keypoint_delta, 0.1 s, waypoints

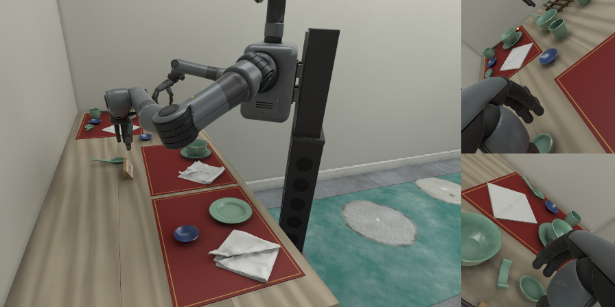R -366 443 1608, 1 100 0, -94 0 -34, 58, tips 17 9 124, 27 84 125, 6 84 125, -16 84 121. L -377 443 1013, 1 100 0, 35 -1 -94, 58, tips 17 -10 123, 27 -84 125, 6 -84 124, -16 -84 121. Base. Camera 1319, 2 42 91, 100 -5 0

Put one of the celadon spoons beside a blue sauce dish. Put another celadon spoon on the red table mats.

R501500499495500499503499503t500500500i500500500m500500500r500500500 L500500500499500504502500496t500500500i500499499m500500500r500500500 B551500500
